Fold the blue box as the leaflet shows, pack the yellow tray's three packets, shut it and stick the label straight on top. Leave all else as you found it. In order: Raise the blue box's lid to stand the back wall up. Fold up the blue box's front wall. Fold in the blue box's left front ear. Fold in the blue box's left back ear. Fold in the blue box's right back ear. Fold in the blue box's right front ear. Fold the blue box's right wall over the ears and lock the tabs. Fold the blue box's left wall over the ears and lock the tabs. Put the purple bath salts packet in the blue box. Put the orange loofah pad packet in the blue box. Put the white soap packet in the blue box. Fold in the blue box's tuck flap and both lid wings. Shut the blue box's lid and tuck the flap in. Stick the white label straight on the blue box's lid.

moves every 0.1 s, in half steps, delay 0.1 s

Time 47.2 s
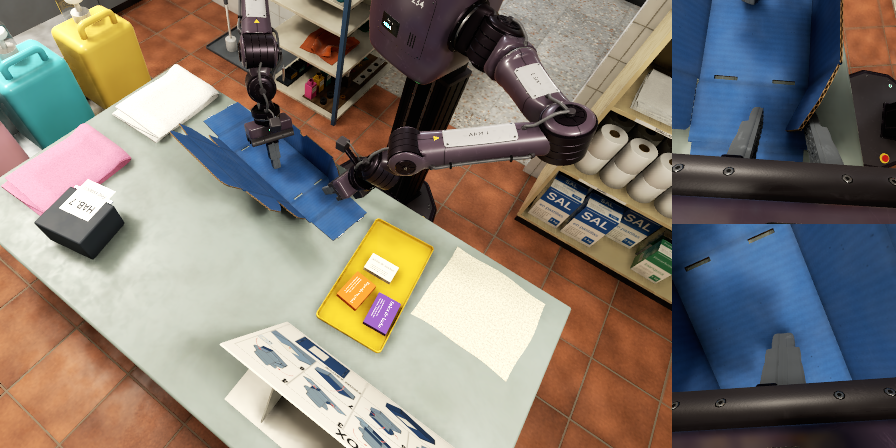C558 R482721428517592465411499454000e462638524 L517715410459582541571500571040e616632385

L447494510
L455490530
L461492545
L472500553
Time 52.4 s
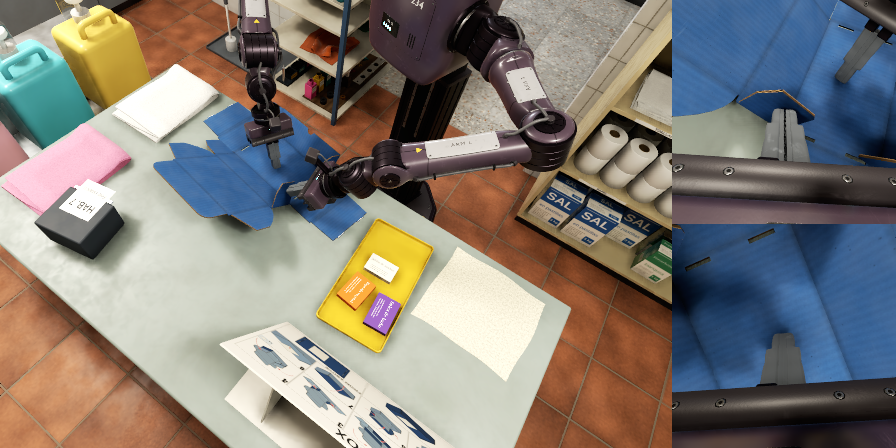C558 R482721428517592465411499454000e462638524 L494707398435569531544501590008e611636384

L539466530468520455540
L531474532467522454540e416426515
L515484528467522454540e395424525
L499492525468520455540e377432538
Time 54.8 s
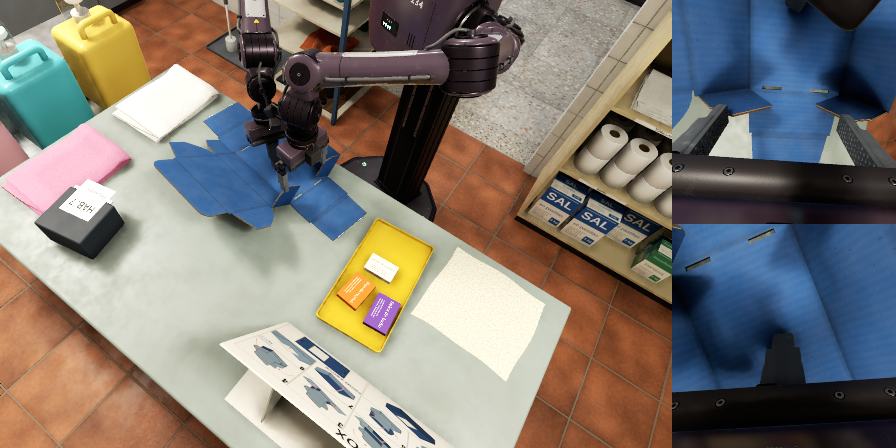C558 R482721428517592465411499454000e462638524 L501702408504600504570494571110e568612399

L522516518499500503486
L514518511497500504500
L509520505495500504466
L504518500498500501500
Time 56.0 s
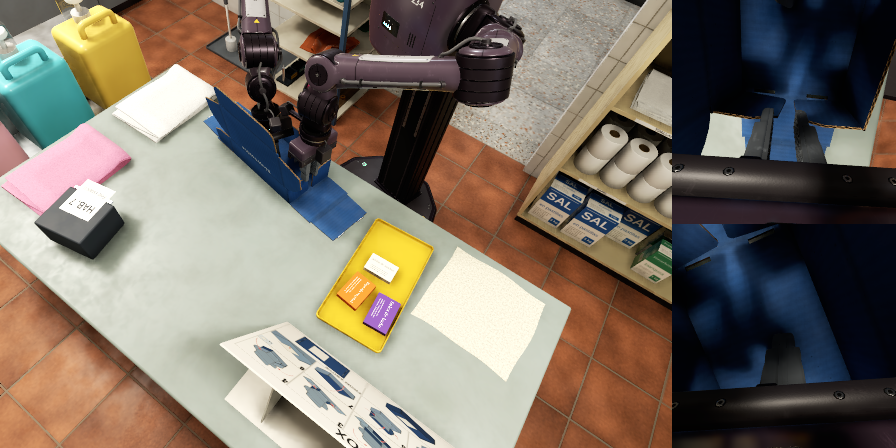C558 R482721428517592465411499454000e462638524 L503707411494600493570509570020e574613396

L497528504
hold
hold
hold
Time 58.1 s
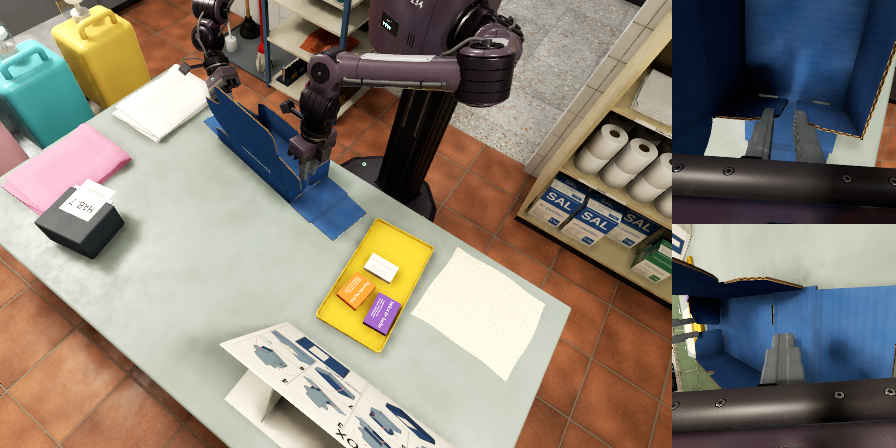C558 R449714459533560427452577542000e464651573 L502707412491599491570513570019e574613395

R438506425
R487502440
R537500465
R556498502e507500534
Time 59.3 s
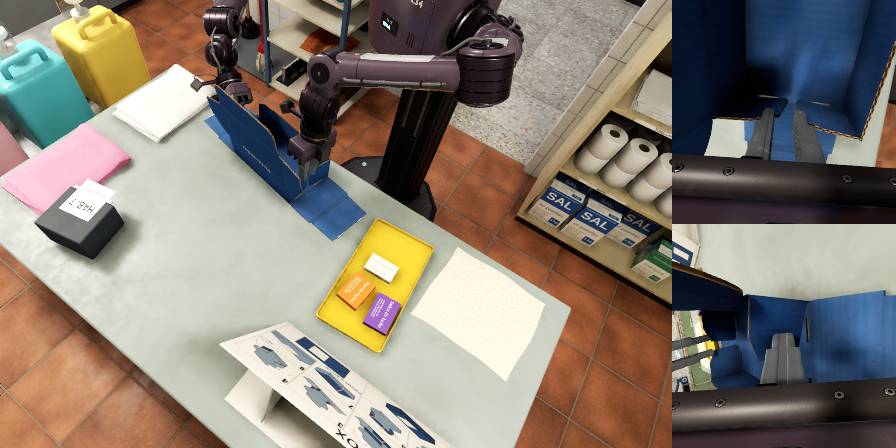C558 R462714444532559426457579544000e463656566 L502708412490599492570513570019e574613395

R502504448
R498502468
hold
hold
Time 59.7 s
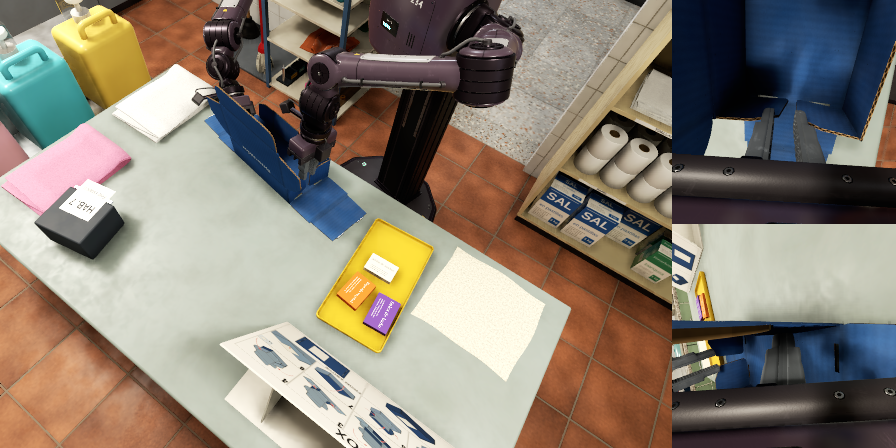C558 R464715434533559426457579544000e461658557 L502707412490599492570513570019e574613395

hold
hold
hold
R500502496
R498504492
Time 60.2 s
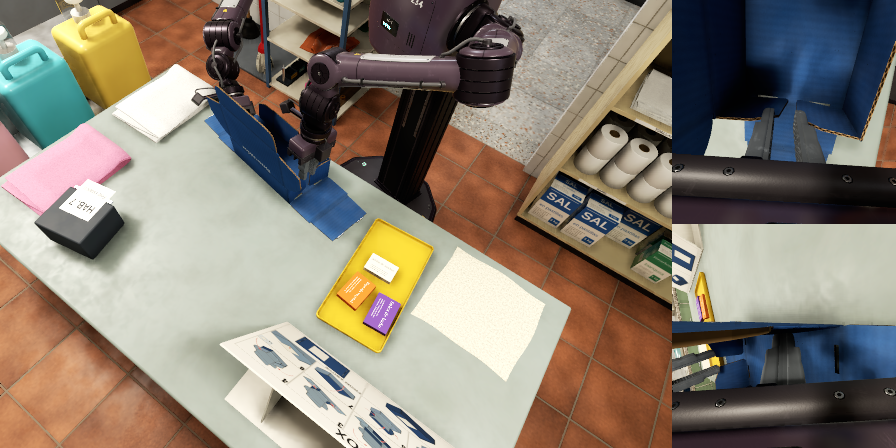C558 R464715434532559426457579544000e461658557 L502707412490599492570513570019e574613395

hold
hold
hold
R493496541
R486494586500500500500e511480579
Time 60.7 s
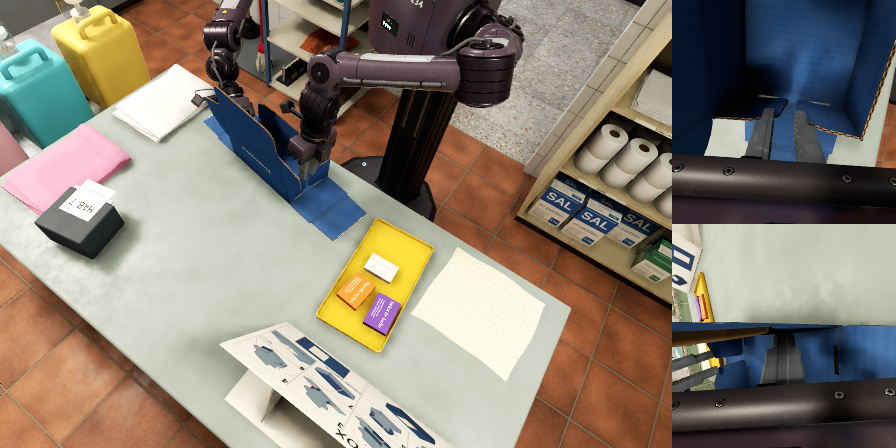C558 R464715433533559426457579544000e461658556 L502707412490599491570513570019e574613395

R490498609502496499500e517474587
R497502605505490496500e517476569
R493506594515476489500
R488504583523466483500
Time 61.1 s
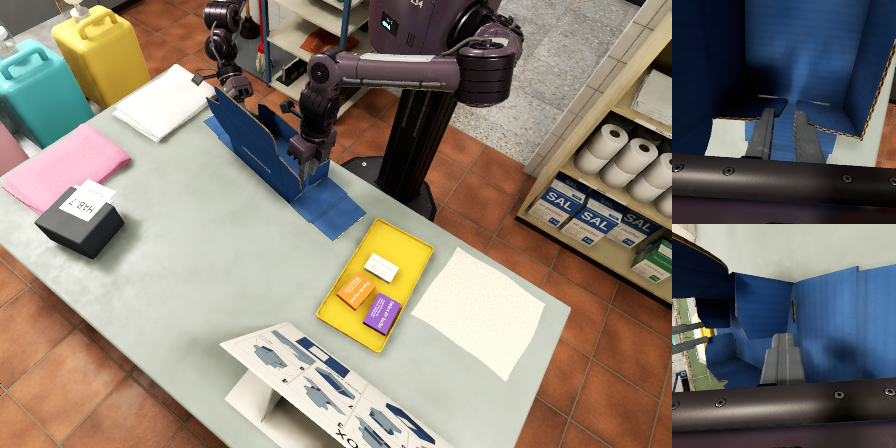C558 R461715455535560428456579544000e465653573 L502707412490599491570513570019e574613395

R504500578523468483500
R531500574518476487500
R556500538510486493500
R562502495
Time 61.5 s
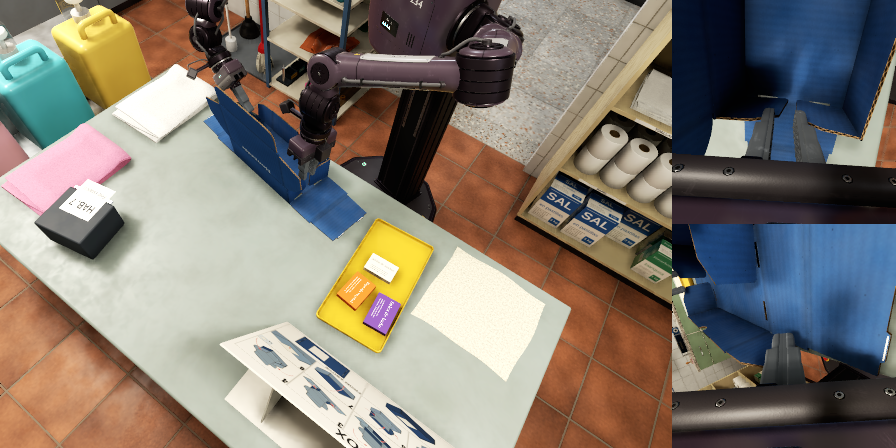C558 R462715473556564447455577545000e464649572 L502708412491599492570513570019e575613395

R528500465
R490500445
R478498435
R489498434
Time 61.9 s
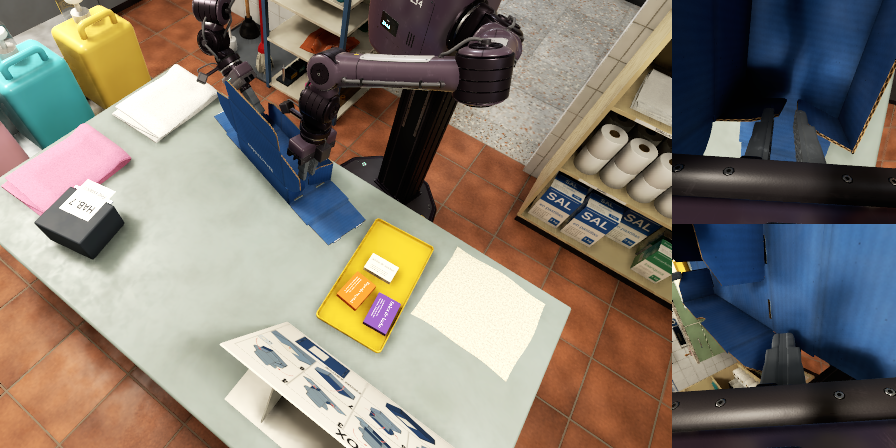C558 R468715469558564449455577545000e463650569 L502708412490599492570513570019e574613395

R508498437e489500448
R525500440
R543500451
R554502465
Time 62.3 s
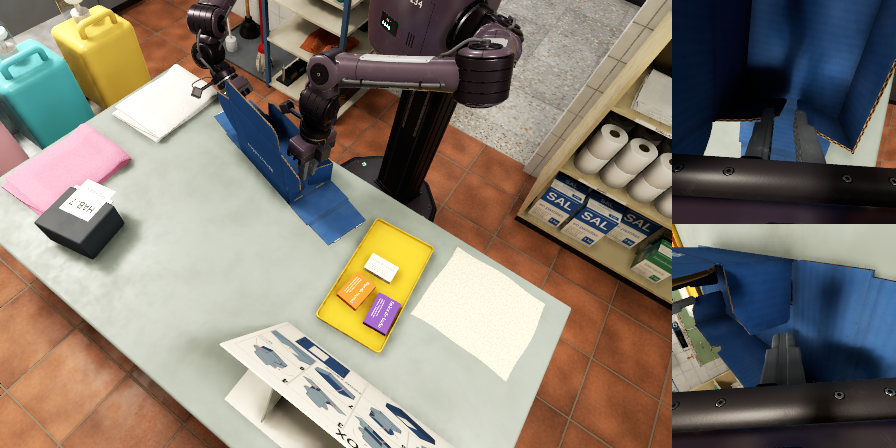C558 R469715455558564450455577545000e460651557 L502708412490599492570513570019e574613395

R556502482
R549502497
R529500502
hold
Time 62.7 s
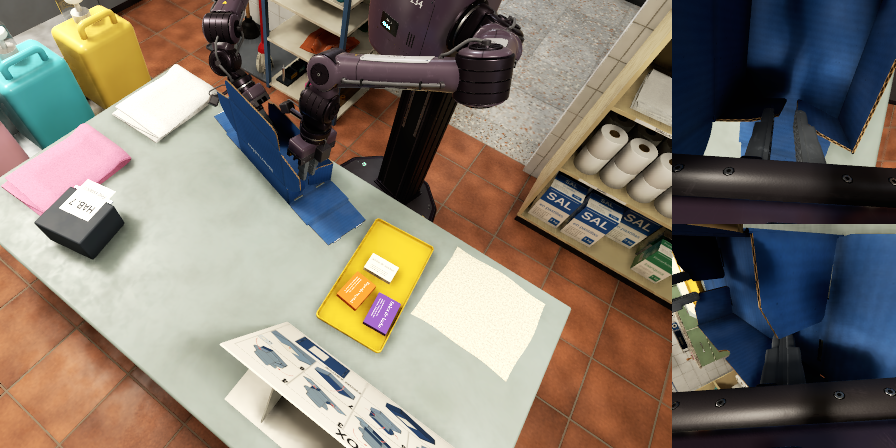C558 R480715451558564449455577546000e461653557 L502708412490599492570513570019e574613395

hold
hold
R463500520
R426498544504500503500
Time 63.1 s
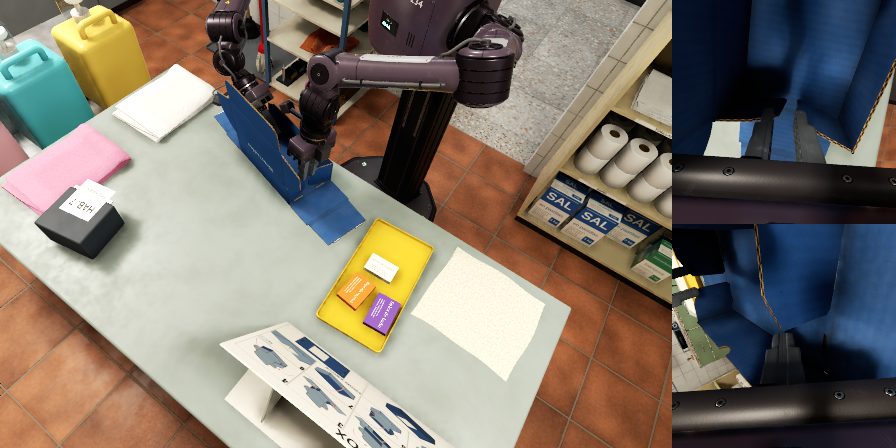C558 R481715452558564449455577545000e461654558 L502708412490599492570513570019e574613395

R415500558513500514500e496462511
R424504560524502526500
R434506558535502537500
R441508559543502544500
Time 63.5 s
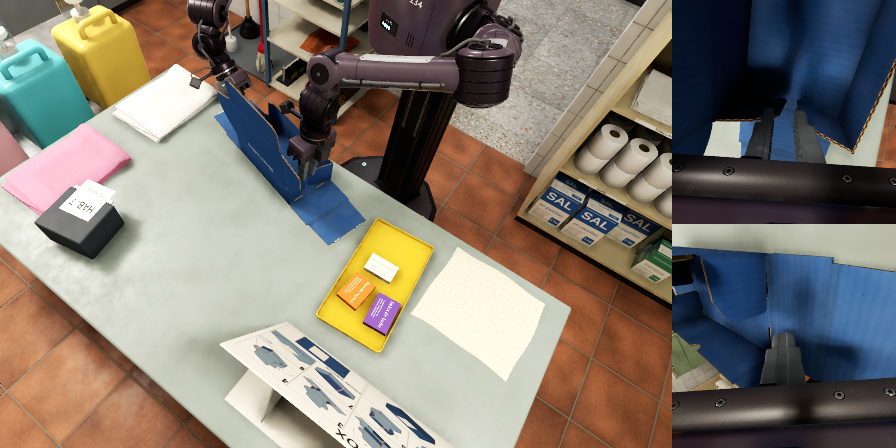C558 R462716465548577457446564555000e460647561 L502708412490599492570513570019e575613395

R441506559544502546500
R441504559542504547500e499446474
R443502558542504547500e500426467
R446500554541502545500e503426459
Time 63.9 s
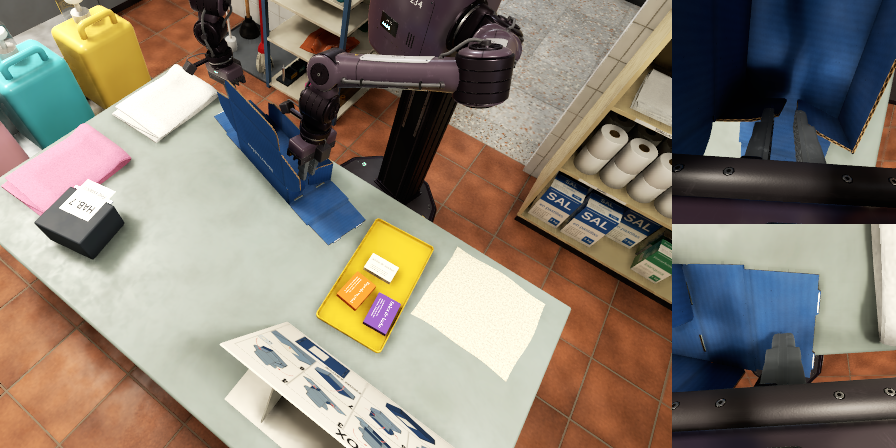C558 R449717478517597484433523570000e460637558 L502708412490599492570513570019e575613395

R465500534526502527500e503458468
hold
R500500500
R501498497501500502500
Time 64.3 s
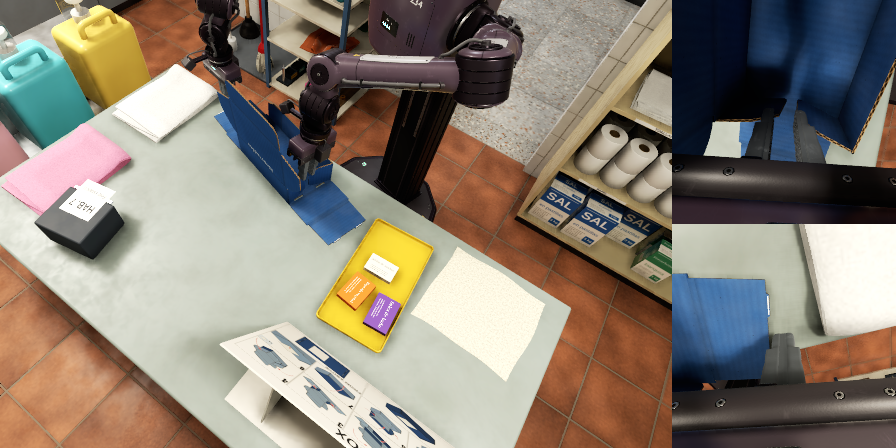C558 R443717484500600499432501573000e460627553 L502708412491599492570512570019e574613395

hold
R503500496
hold
hold
R504500498
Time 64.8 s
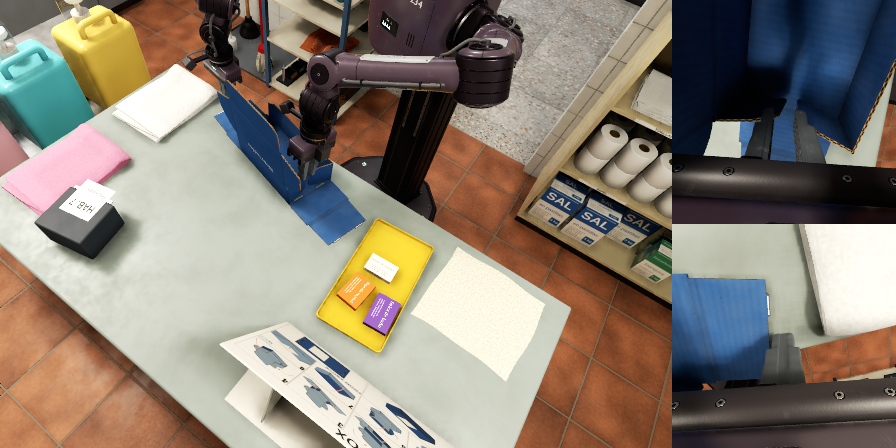C558 R443717484500600500432500573000e460627552 L502708412490599492570513570019e574613395

hold
hold
hold
R529496500483500482500e504504542 L514524487
R555492500466502465500e510518582 L518524483
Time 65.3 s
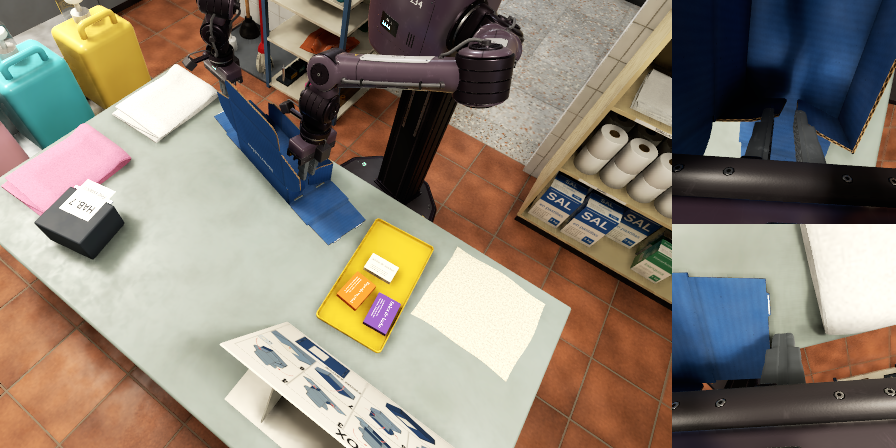C558 R443717484500600500431500573000e460627552 L502708412490599492570513570019e574613395

R563488503459504460500e517532596 L518524483
R565488502458502458500e522538594
R570490498458502458500e526538583
R576494493458502458500
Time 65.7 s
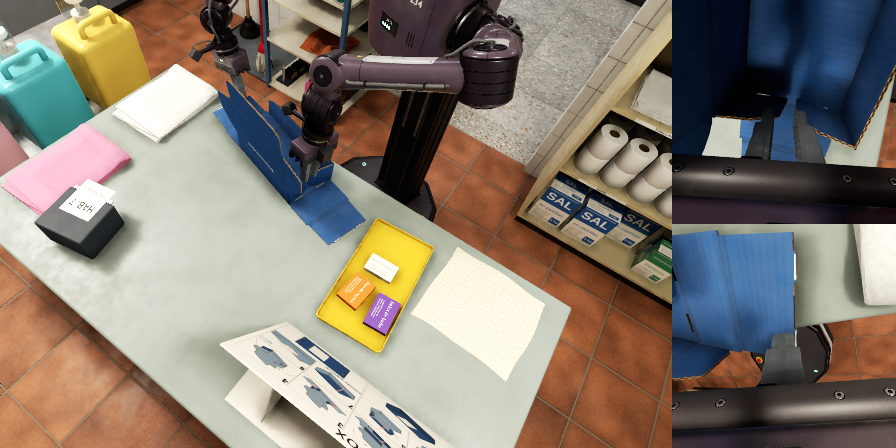C558 R456715485527592472438539568000e463633572 L503708410490599492570513570019e576613395

R584502485459504460500
R588508476463504464500
R573504457476502478500
R551502445
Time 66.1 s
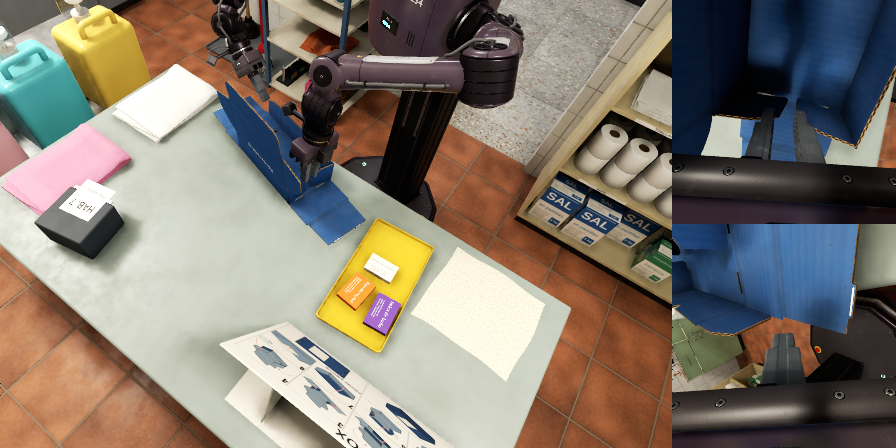C558 R473715483550568446457573552000e469641585 L503708410490599492570513570019e576613395

R529500458
hold
hold
hold
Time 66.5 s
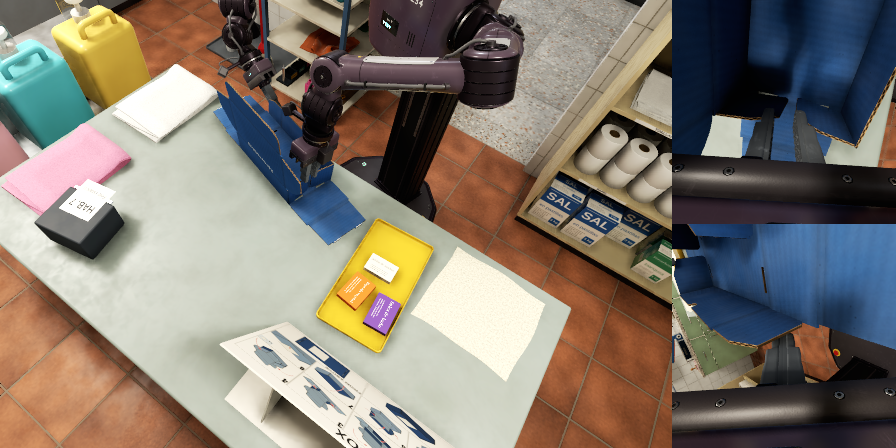C558 R480715475552564444459577550000e467643582 L503708410490599492570513570019e576613395

hold
R503500496
hold
R490500489 L509526496
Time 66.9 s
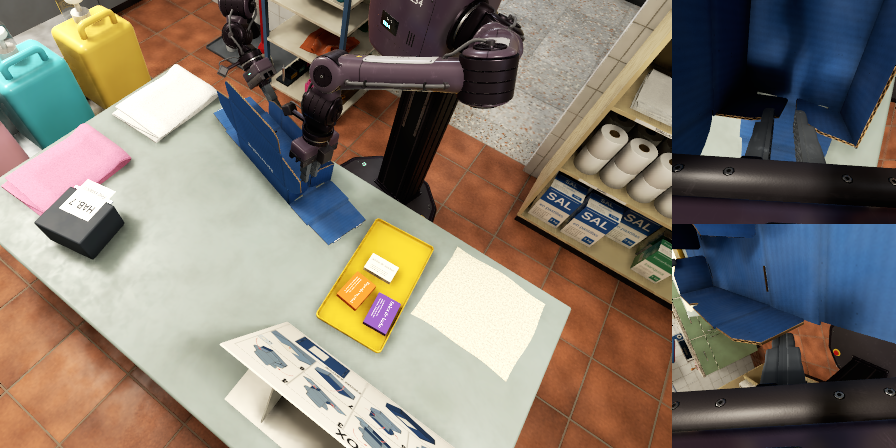C558 R480715475552564444459577550000e468643582 L503708410490599491570513570019e576613395

R467500473 L508526498
R461498459e477494456 L505526497
R468498451
R479498446
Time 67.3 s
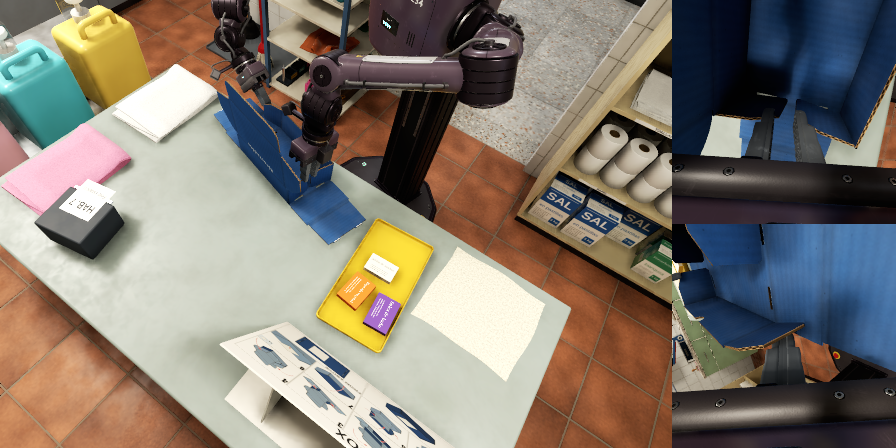C558 R475715470553564444460577550000e465642576 L503708410491599491570513570019e576613395

R492498442500500500500
R508498443
R524500447
R535500457
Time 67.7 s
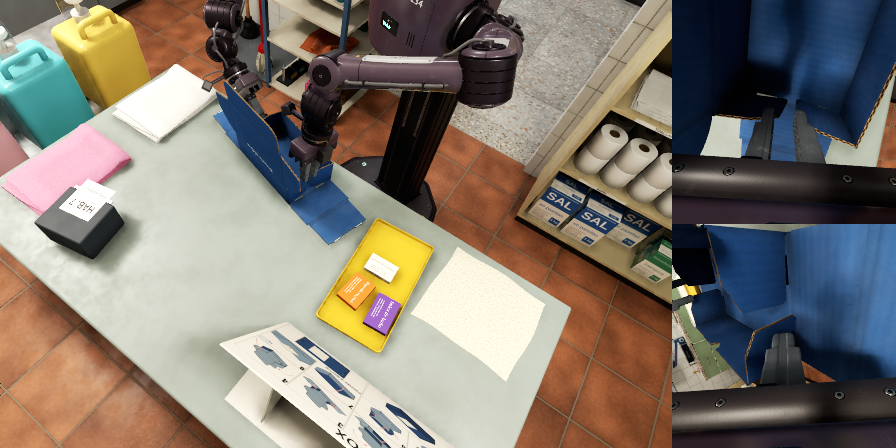C558 R473715458553564444459577550000e461643566 L503708411491599492570513570019e575613395

R546500467e496502482
R550502479
R549502490
R536500496
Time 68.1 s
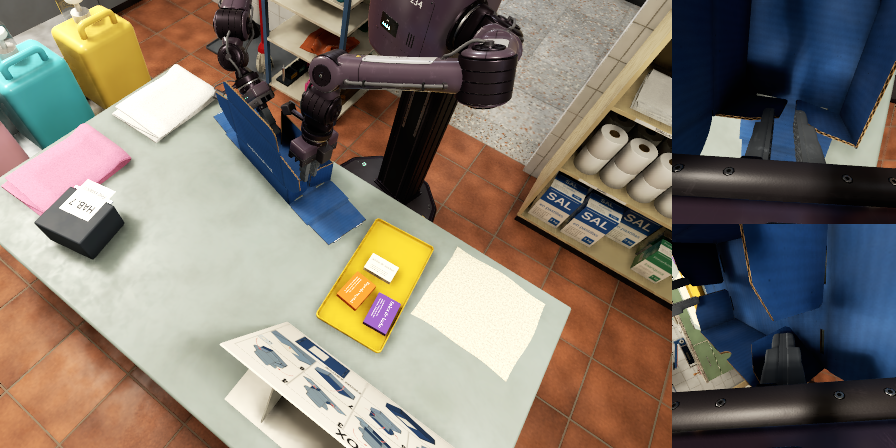C558 R482715451553564444459577550000e460644561 L503708411490599492570513570019e576613395

R517500499
hold
hold
hold
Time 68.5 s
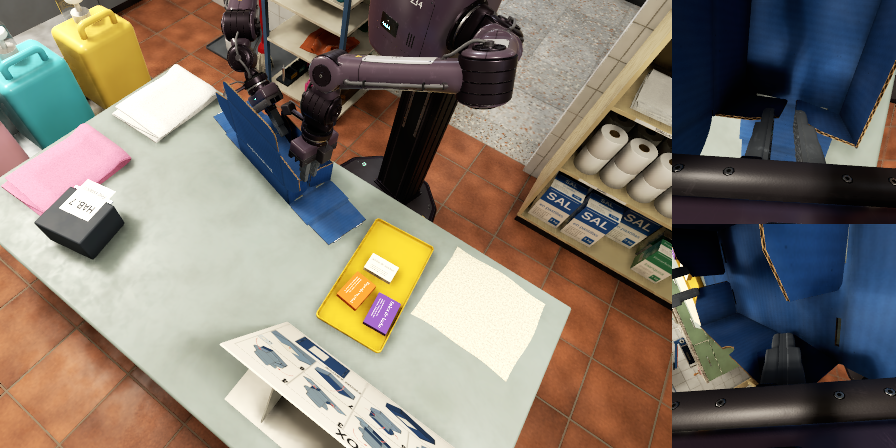C558 R486715451553564444459577549000e460644562 L503708411491599492570513570019e576613395

R461500507
R424498516
R413498532504498503500
R420500547508498507500e502474508
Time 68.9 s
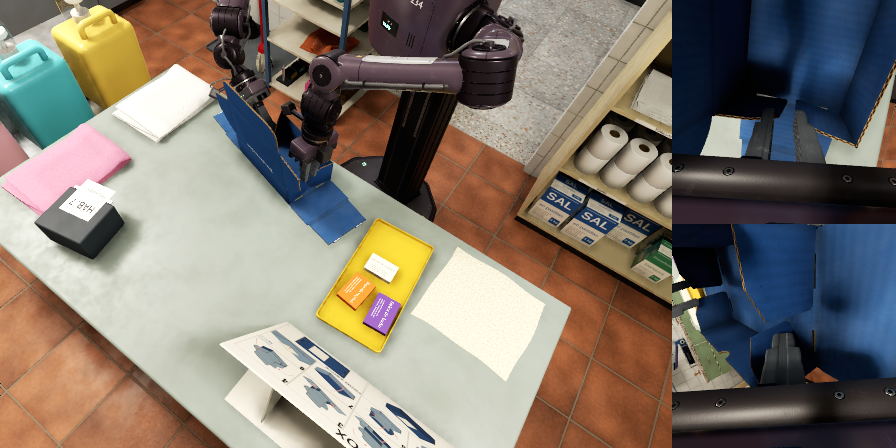C558 R476715454553564444459577550000e460644562 L503708411491599492570513570019e576613395

R432504552520498519500
R440506555532498531500
R445506552538498538500
R447506552541498540500
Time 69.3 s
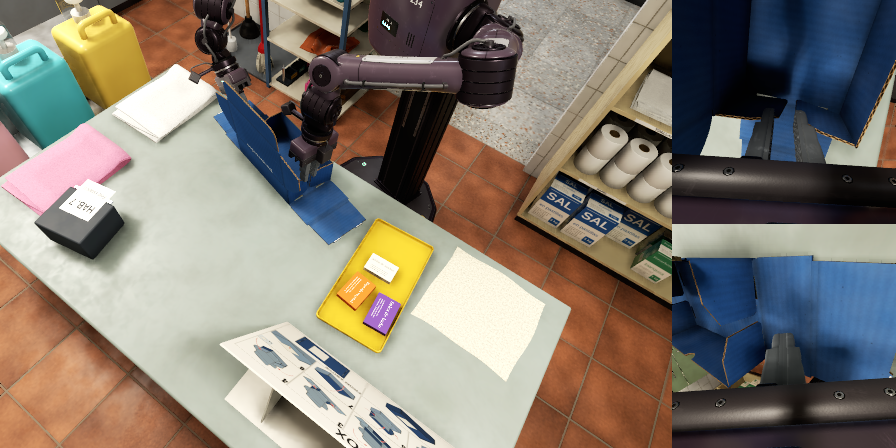C558 R460716466541581457447559561000e461637563 L503708411490599492570513570019e576613395

R449506551542496542500
R448504553541496540500e501452460
R448502553541498540500
R450500548539498537500
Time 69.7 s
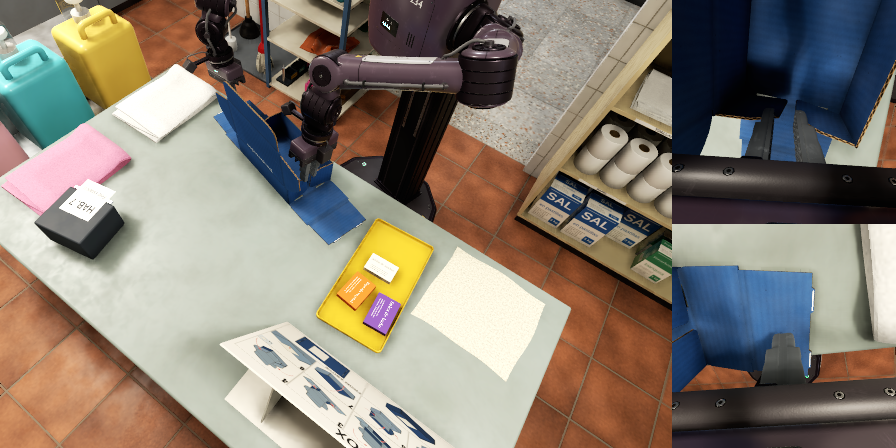C558 R448717479514598485433521571000e461627557 L503708411490599492570513570019e576613395

R469500528525498524500
hold
hold
hold
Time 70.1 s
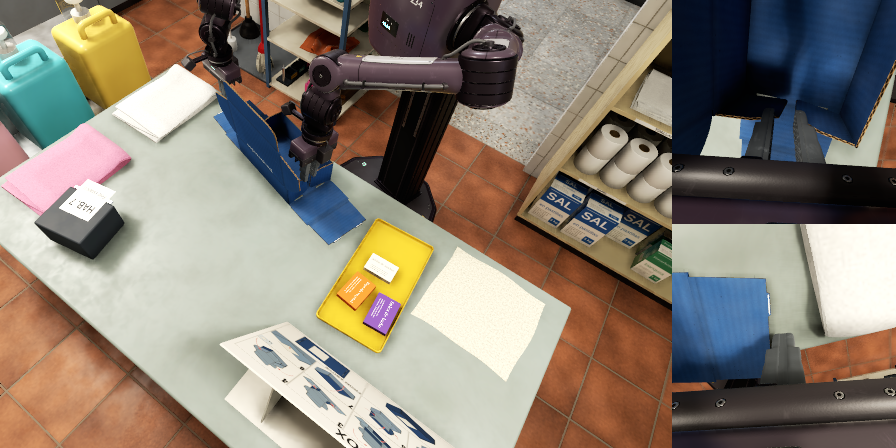C558 R443717484500600499431501572000e461623551 L503708411491599492570513570019e576613395

R503518496503500501500
R503534496
R505532496
R505518496
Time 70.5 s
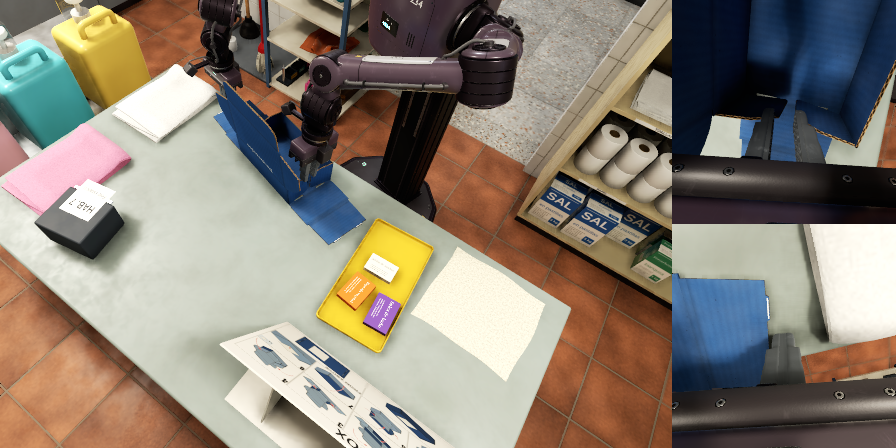C558 R443722484500600501431500572000e460624550 L503708411491599492570513570019e576613395

R507508492
R508502489
R508500489495500504500
R506496490491500509500
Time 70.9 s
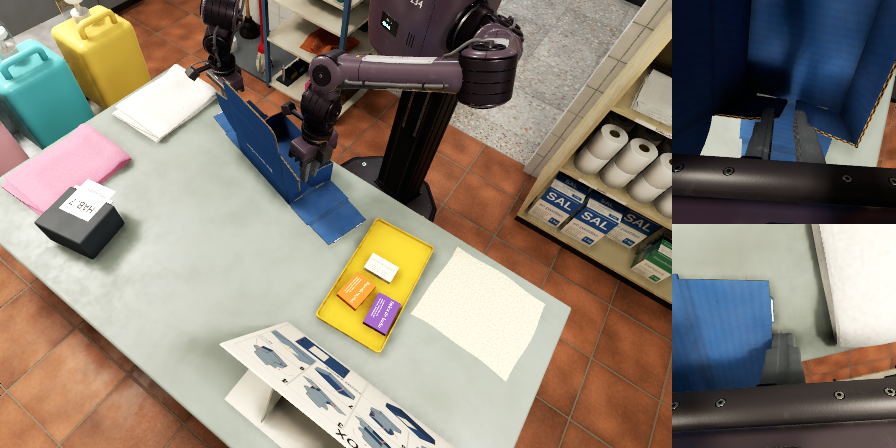C558 R444723483499600500431499573000e460626548 L503708411491599492570513570019e576613395

R504494494482498517500
R506492493474500524500
R506490493466502518500e512512583
R506490490460506504500e519520593
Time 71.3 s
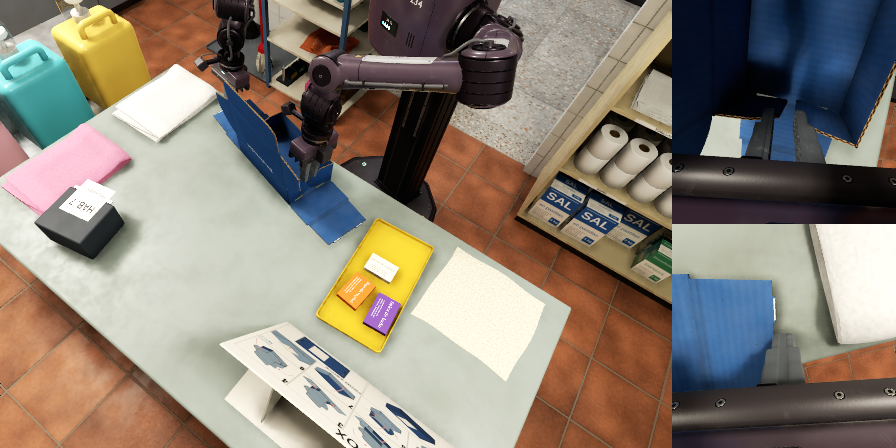C558 R444722483485598485432501573000e461627558 L503708411491599491570513570019e576613395

R506490490453510480500e527534600
R506492490448510460500e533542593
R506490490446504452500
R506486490447498450500
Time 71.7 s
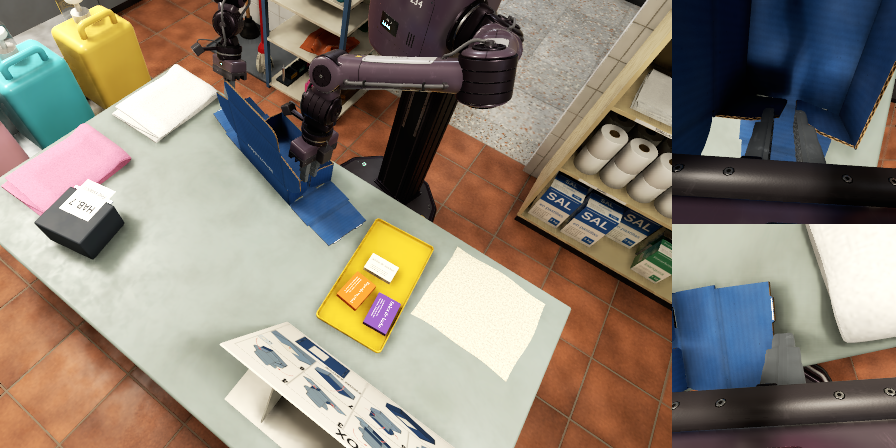C558 R445721482501588452441539571000e466633579 L503708410491599491570513570019e576613395

R508482489451496452500
R512478488454496455500
R516472483462496462500
R517470481470494470500
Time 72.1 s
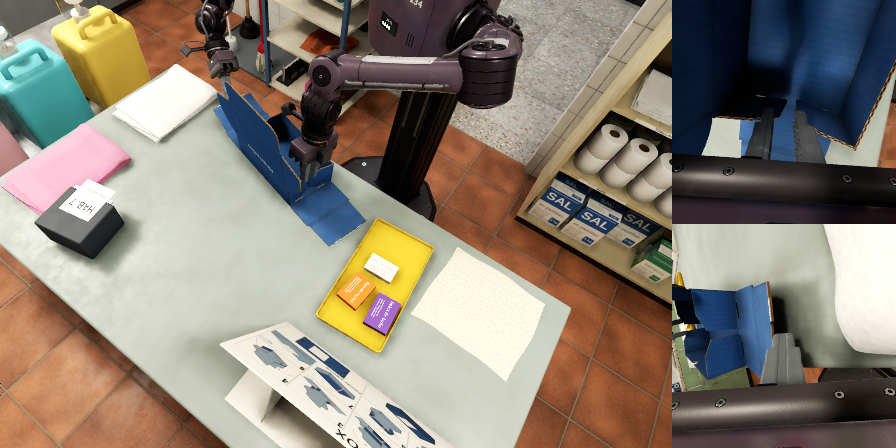C558 R447716480529559425461579547000e470640587 L503708410491599492570513570019e576613395

R513480485483496484500
hold
hold
R501500497500500500500
hold
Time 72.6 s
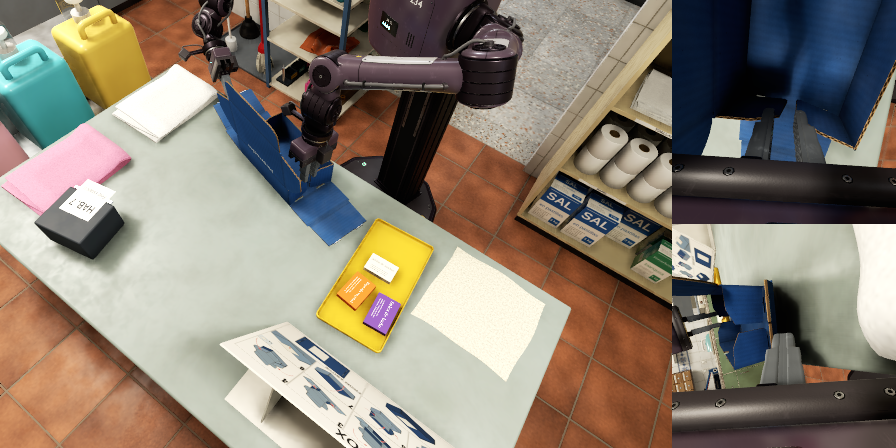C558 R448713477537548420469587538000e470642587 L503708410490599492570513570019e576613395

R505498496499500498500
R514490482495498494500 L511524495
R528484469490494489500
R533492462494494492500e485502478
